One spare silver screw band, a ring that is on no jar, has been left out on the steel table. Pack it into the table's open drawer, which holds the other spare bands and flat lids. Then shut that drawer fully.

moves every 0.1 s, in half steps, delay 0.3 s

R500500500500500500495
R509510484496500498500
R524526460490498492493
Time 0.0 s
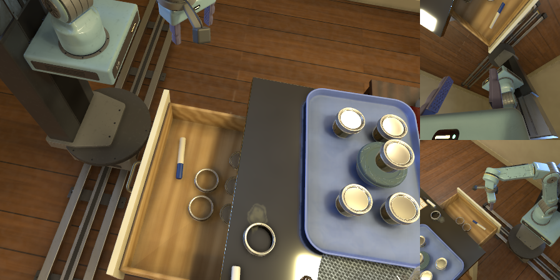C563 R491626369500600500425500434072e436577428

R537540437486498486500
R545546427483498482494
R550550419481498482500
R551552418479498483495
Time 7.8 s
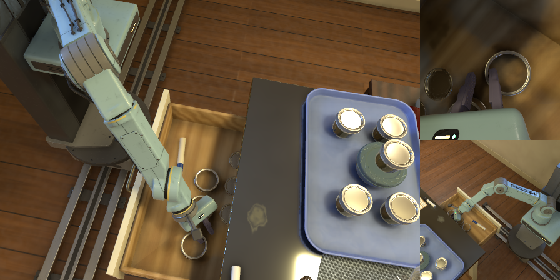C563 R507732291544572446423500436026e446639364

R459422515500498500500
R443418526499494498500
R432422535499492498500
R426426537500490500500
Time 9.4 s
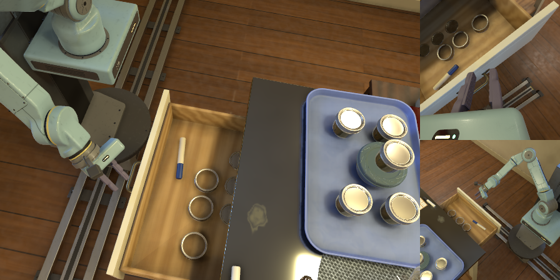C563 R452701317558569456439500421026e375612376

R538518492
R547506491499498498500
R554502488498494497500
R575502484497490495500
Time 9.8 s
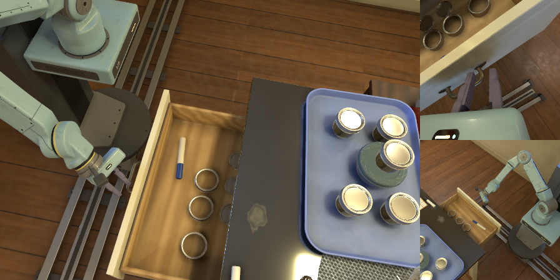C563 R456714317560568458443500418025e377621369

R593502481497488495500
R605502478497486495500
R610500478496484493500
R611500479497484492500
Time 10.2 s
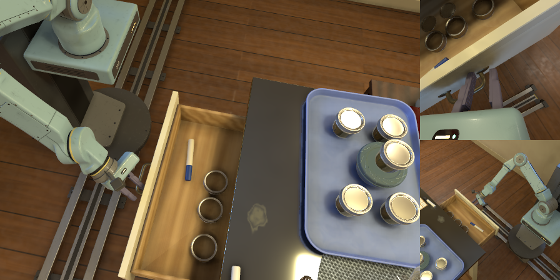C563 R467714314564566461448500415025e385626364

R609500480497486492500
R612500481497484492500
R612500481497484492500
R606500482497486492500
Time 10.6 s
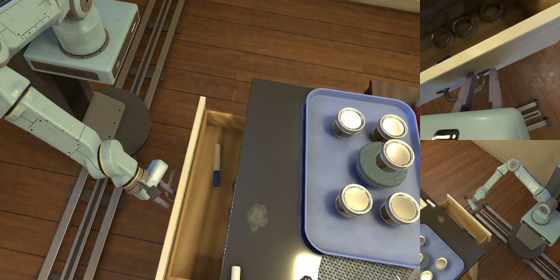C563 R489714309571562467458500409025e398635357

R598500485498488494500
R583500488498490494500
R571500491497492495500
R553500493e539528498
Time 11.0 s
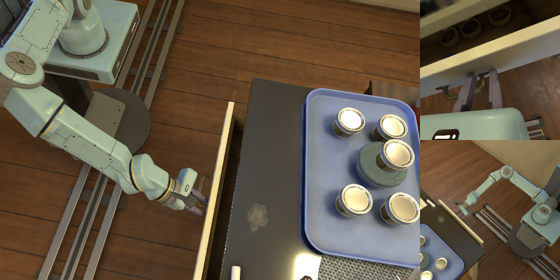C563 R511714305577558474468500405025e413645354

R543500496
R532500498502500499500
R523498499
R519498499
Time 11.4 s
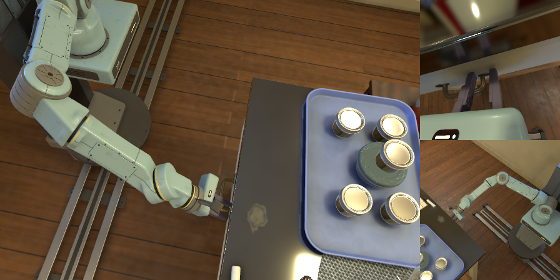C563 R524714303580556477472499404025e422651353

R519498499
hold
hold
R493496504
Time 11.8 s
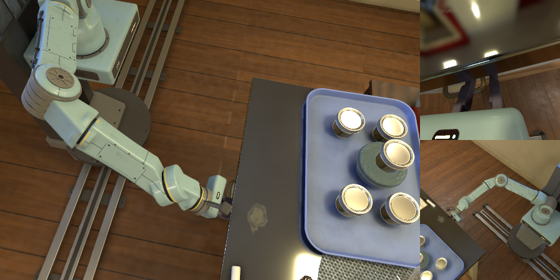C563 R527714302580556478473500404025e424652354

R472492509499502498532
R440480511
R420468513500500500540
R416456515500500500535
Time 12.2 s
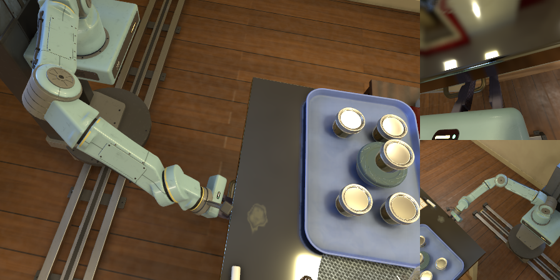C563 R525714303580556478473500404027e421651353

R428450514
R452456510
R470468505
R488482503
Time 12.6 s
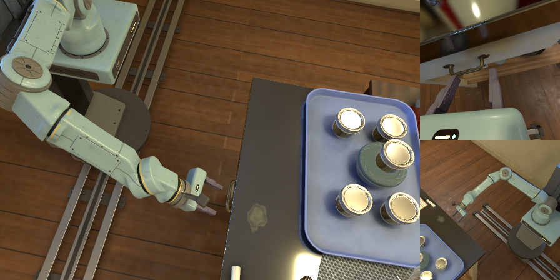C563 R510706306580556477473499404071e405640355

hold
hold
hold
hold
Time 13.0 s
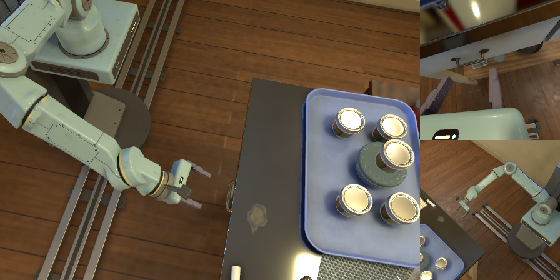C563 R504701307580556477473500404072e401637357

hold
hold
hold
hold
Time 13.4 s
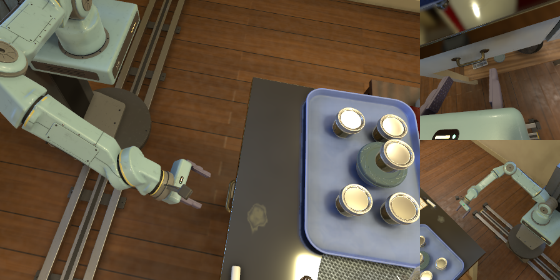C563 R504701307580556477473500404072e401637356

hold
hold
hold
hold
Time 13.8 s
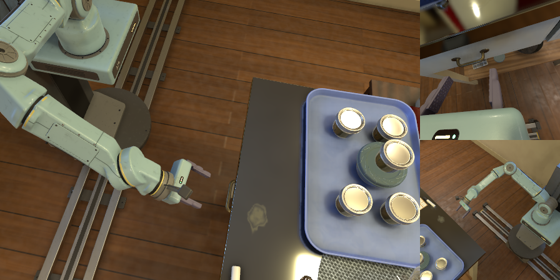C563 R504701307580556477473500404072e401637356

done
